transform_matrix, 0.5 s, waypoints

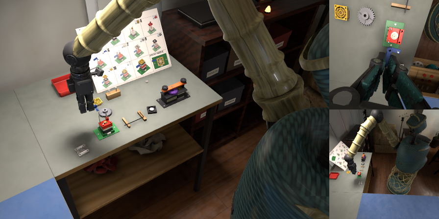R 760 -255 153, 4 0 -100, -67 74 -3, 7. Base. Camera 293 447 895, 17 -71 -68, -97 -26 2
matrix: -0.744 -0.667 0.041 0.760 -0.668 0.744 -0.004 -0.255 -0.028 -0.030 -0.999 0.153; gripper: 0.007
base: 0.000 0.000 0.000

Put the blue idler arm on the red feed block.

matrix: -0.667 -0.745 0.008 0.765 -0.745 0.667 0.006 -0.247 -0.010 -0.002 -1.000 0.122; gripper: 0.000
